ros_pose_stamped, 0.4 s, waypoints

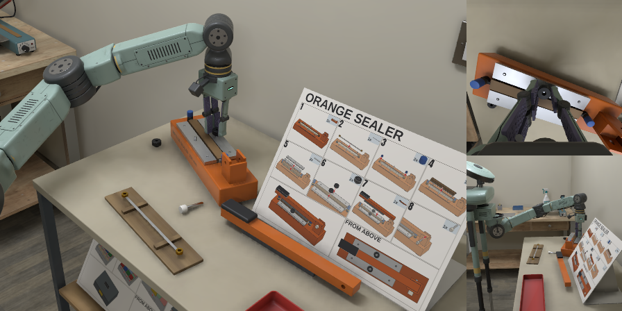R 809 -118 932, 0 -1 -100, -2 -100 1, 22. Base. Camera -86 -970 1630, 63 56 -53, 68 -73 3
pose: {position: {x: 0.8093, y: -0.1178, z: 0.9320}, orientation: {x: 1.000, y: -0.010, z: 0.002, w: 0.003}}
gripper: {position: 0.0220}
base: {forward: 0.0000, left: 0.0000, turn_left: 0.000}

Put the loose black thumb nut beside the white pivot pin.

pose: {position: {x: 0.8087, y: -0.1171, z: 0.9320}, orientation: {x: 0.916, y: 0.401, z: -0.001, w: 0.003}}
gripper: {position: 0.0162}
base: {forward: -0.0002, left: 0.0000, turn_left: 0.000}
